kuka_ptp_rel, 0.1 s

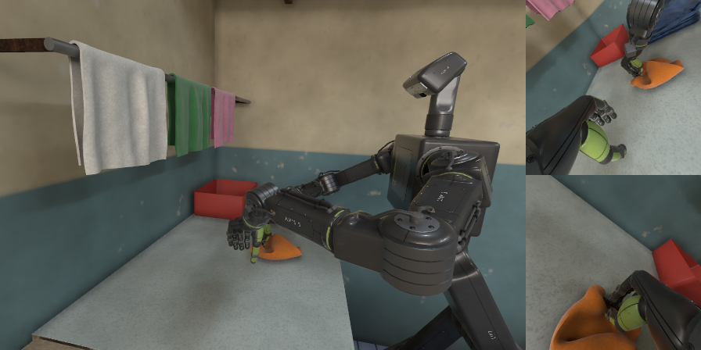R joints 58 17 -76 89 23 -84 78, 541 -32 27, 0 -1 -100, 99 -17 0, 4, tips 14 33 124, 22 52 126, 7 52 126, -13 48 122, -28 49 110. L joints 67 62 -71 100 93 -50 -21, 506 227 132, 5 -7 -100, -61 79 -9, 49, tips 14 -15 125, 21 -79 125, 4 -79 125, -13 -80 121, -28 -82 109. Torso joints 464. Base. Camera 325 858 487, 23 -95 -21, -97 -24 4

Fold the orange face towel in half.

R: PTP_REL {A1 0.23, A2 0.27, A3 0.29, A4 1.07, A5 0.25, A6 -0.93, A7 0.01}
R: GRIP(0.2)
L: PTP_REL {A1 0.00, A2 0.06, A3 0.00, A4 0.12, A5 -0.05, A6 0.02, A7 0.08}
L: GRIP(49.4)
